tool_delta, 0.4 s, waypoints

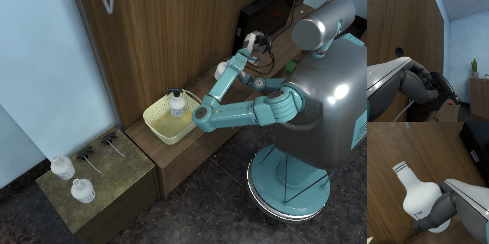R 229 1092 1118, -99 15 -6, -10 -30 95, 67, tips 15 5 125, 21 87 126, 4 87 125. L 388 827 1053, 79 39 47, 16 61 -77, 28, tips 16 -24 124, 21 -67 125, 5 -67 125. Base. Camera 1225, 1 82 58, 100 -1 0

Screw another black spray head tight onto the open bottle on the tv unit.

R498539436480514490485t501517500i500488500m500494499 L510497502512525482485t500487497i500508498m500505499 B500500500
